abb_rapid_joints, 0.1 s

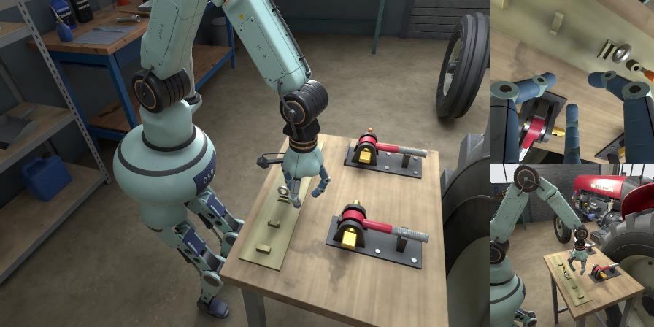R joints 15 19 117 3 36 -103, 398 -112 87, 1 -1 -100, 7 100 -1, 48, tips 0 -32 146, 27 15 147, -28 16 147. Torso joints 279. Base. Camera 520 -659 671, -33 68 -65, 93 37 -9
MoveAbsJ [15.2,18.9,117.4,3.0,35.9,-103.4], vmax, fine, tool0;
g_MoveTo 47.5;
Set_thumb [0.0,-31.6,146.3];
Set_index [27.3,15.4,146.6];
Set_middle [-28.1,16.0,146.5];
Set_torso [279.2];
Set_base [0.0,0.0,0.0];

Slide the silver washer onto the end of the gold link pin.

MoveAbsJ [12.9,15.4,126.5,3.8,30.1,-101.1], vmax, fine, tool0;
g_MoveTo 47.8;
Set_thumb [0.0,-31.4,146.3];
Set_index [27.5,15.2,146.6];
Set_middle [-27.7,15.5,146.4];
Set_base [0.1,0.0,0.0];
